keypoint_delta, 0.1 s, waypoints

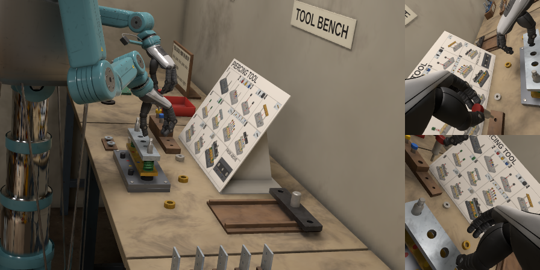R -70 560 1723, 1 100 -3, 87 0 49, 45, tips 16 18 124, 24 78 125, 6 78 125. L -76 490 1953, 1 100 1, -88 0 48, 14, tips 15 -32 124, 24 -61 125, 6 -62 125. Base. Camera 1520, 4 31 95, 99 -12 0

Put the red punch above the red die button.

R522502493506500501493499505t500501500i500499500m500499500 L489478450511500493488500505t501488496i499506498m500506498 B500500500
